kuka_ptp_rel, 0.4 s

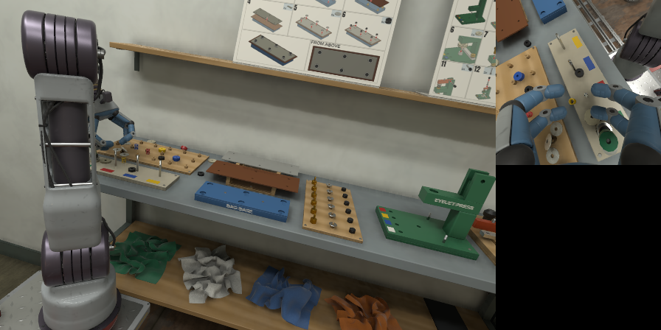R joints -38 -6 112 -23 102 -115, 556 80 61, -11 -58 -81, -90 40 -16, 35, tips 18 -26 131, 18 25 131, -18 25 130, -18 -25 130. Torso joints 52. Base. Camera -172 -417 379, 92 14 -36, 21 -97 15

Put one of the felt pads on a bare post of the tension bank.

PTP_REL {A1 -3.42, A2 1.84, A3 1.03, A4 0.16, A5 -0.35, A6 -9.98}
GRIP(35.0)
